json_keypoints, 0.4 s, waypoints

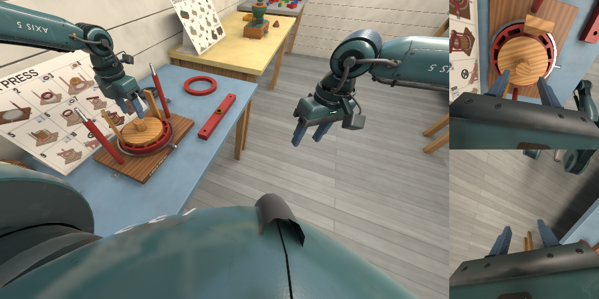R 447 -120 899, 0 0 -100, -49 87 0, 54. L 458 424 876, 1 -1 -100, -17 -98 1, 58. Base. Head 14 51. Camera 103 19 1220, 61 16 -77, 25 -97 0
{"right": {"points": [447.6, -120.1, 1018.7, 465.6, -151.9, 898.6, 429.4, -87.1, 898.9]}, "left": {"points": [457.5, 425.2, 995.9, 451.6, 385.2, 876.3, 465.1, 462.2, 875.5]}, "base": [0.0, 0.0, 0.000], "head": [0.249, 0.885]}

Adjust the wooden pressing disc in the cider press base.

{"left": {"points": [458.8, 428.7, 962.8, 452.9, 388.7, 843.2, 466.4, 465.7, 842.4]}, "base": [-0.1, 0.0, 0.000], "head": [0.247, 0.885]}
